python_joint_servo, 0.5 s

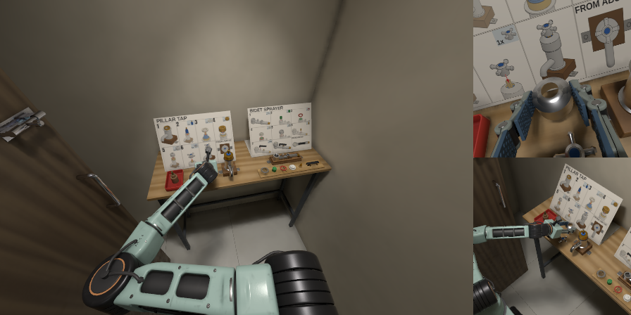R joints -80 98 -84 119 -37 -51 -56, 643 152 75, 81 1 -58, 1 -100 0, 55. Torso joints 369. Base. Camera 2 118 672, 73 -15 -67, -20 -98 0
arm.servo_j([-1.403, 1.708, -1.468, 2.083, -0.654, -0.885, -0.985])
arm.gripper.move(0.055)
torso.move(0.369)
base.move(0.000, 0.000, 0.000)

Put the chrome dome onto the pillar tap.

arm.servo_j([-1.334, 1.541, -1.642, 2.164, -0.844, -1.029, -1.056])
arm.gripper.move(0.045)
